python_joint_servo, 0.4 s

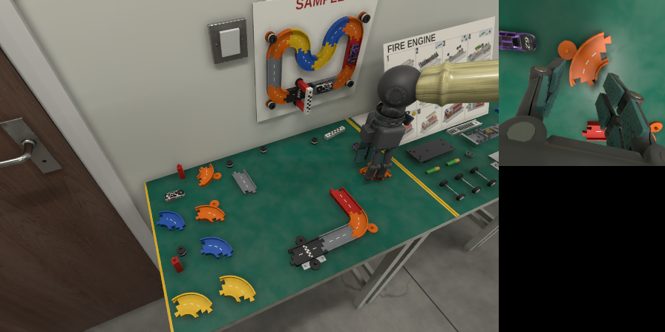R joints 129 46 47 108 -68 -72 -39, 707 -259 44, -1 0 -100, -100 4 1, 53. Torso joints 448. Base. Camera 260 127 583, 69 -9 -72, -18 -98 -5
arm.servo_j([2.258, 0.808, 0.819, 1.893, -1.181, -1.249, -0.687])
arm.gripper.move(0.053)
torso.move(0.448)
base.move(0.000, 0.000, 0.000)

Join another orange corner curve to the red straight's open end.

arm.servo_j([2.244, 0.804, 0.800, 1.906, -1.206, -1.212, -0.664])
